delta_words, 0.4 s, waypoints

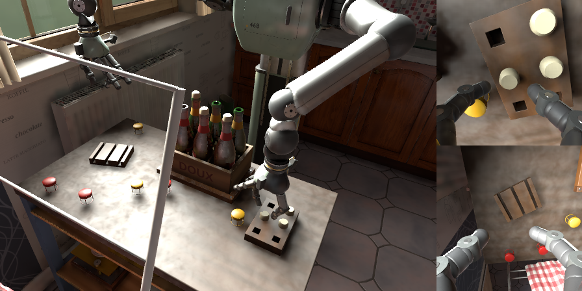R -363 433 957, 4 100 -2, 88 -5 -47, 45, tips 0 -32 145, 23 103 129, 0 31 146, -23 102 129. L 163 636 622, -2 100 2, 63 3 -78, 41, tips 0 30 145, 23 -102 129, 0 -28 147, -23 -101 130. Base. Camera 702, 3 57 82, 100 -5 0

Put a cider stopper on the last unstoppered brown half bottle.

R right 0 open 1t500500500i500500499m500500500r500500500 L down 23 tipaway 0 close 12t500494500i500500500m500506500r500499499 B500500500
